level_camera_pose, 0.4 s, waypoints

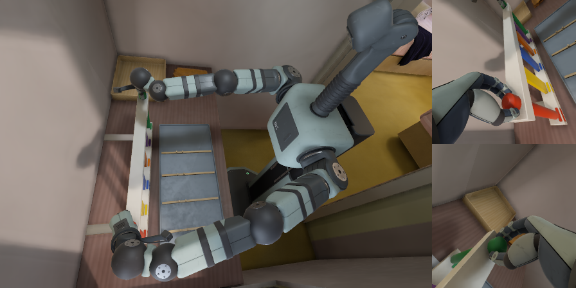R -189 671 618, -1 100 1, -20 -1 98, 23, tips 12 21 104, 21 56 106, 4 57 105, -8 37 47. L -129 670 96, -1 100 0, 58 1 -82, 24, tips 13 -19 104, 20 -56 105, 5 -56 105, -8 -36 47. Base. Camera 1727, 16 84 51, 98 -19 0
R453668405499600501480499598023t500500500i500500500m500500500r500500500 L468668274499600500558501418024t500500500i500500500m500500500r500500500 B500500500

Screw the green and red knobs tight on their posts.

R453668404500600500477500597025t500499500i500501500m500501500 L468668274500600500559500419024t501501500i499500500m501500500
